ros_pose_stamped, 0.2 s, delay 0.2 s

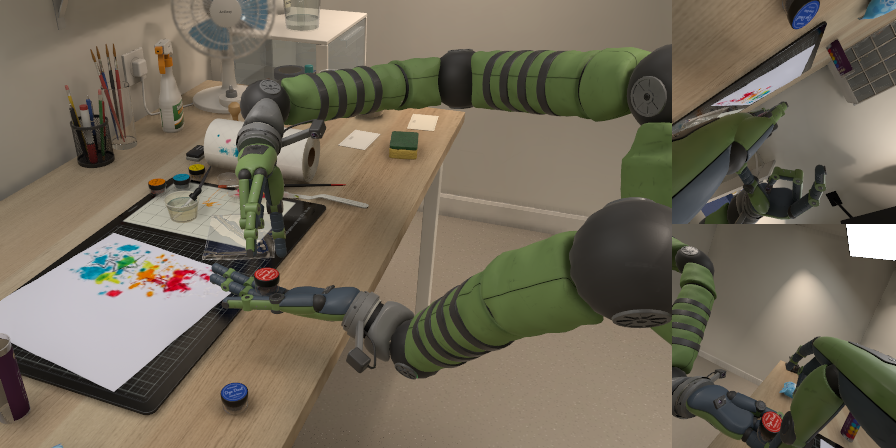R 575 -404 166, 15 55 -82, 53 66 54, 83, tips 16 -26 141, 15 110 144, 7 34 81. L 581 -394 192, 39 -42 82, -48 67 57, 31, tips 63 -122 85, 27 -162 113, 4 -174 119. Camera 821 330 646, -37 -78 -50, -90 43 1
right_pose: {position: {x: 0.5745, y: -0.4042, z: 0.1659}, orientation: {x: -0.284, y: -0.910, z: -0.300, w: 0.013}}
right_gripper: {position: 0.0829}
right_thumb: {thumb_x: 0.0155, thumb_y: -0.0261, thumb_z: 0.1414}
right_index: {index_x: 0.0148, index_y: 0.1097, index_z: 0.1440}
right_middle: {middle_x: 0.0066, middle_y: 0.0338, middle_z: 0.0815}
left_pose: {position: {x: 0.5809, y: -0.3936, z: 0.1916}, orientation: {x: 0.272, y: 0.124, z: 0.301, w: 0.905}}
left_gripper: {position: 0.0308}
left_thumb: {thumb_x: 0.0631, thumb_y: -0.1221, thumb_z: 0.0846}
left_index: {index_x: 0.0269, index_y: -0.1620, index_z: 0.1126}
left_middle: {middle_x: 0.0040, middle_y: -0.1737, middle_z: 0.1189}

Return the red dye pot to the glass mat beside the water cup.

right_pose: {position: {x: 0.5730, y: -0.4054, z: 0.1654}, orientation: {x: -0.376, y: -0.878, z: -0.294, w: 0.030}}
right_gripper: {position: 0.0569}
right_thumb: {thumb_x: 0.0151, thumb_y: -0.0063, thumb_z: 0.1441}
right_index: {index_x: 0.0148, index_y: 0.0895, index_z: 0.1440}
right_middle: {middle_x: 0.0066, middle_y: 0.0338, middle_z: 0.0813}
left_gripper: {position: 0.0306}
left_thumb: {thumb_x: 0.0627, thumb_y: -0.1218, thumb_z: 0.0847}
left_index: {index_x: 0.0270, index_y: -0.1615, index_z: 0.1130}
left_middle: {middle_x: 0.0040, middle_y: -0.1738, middle_z: 0.1188}
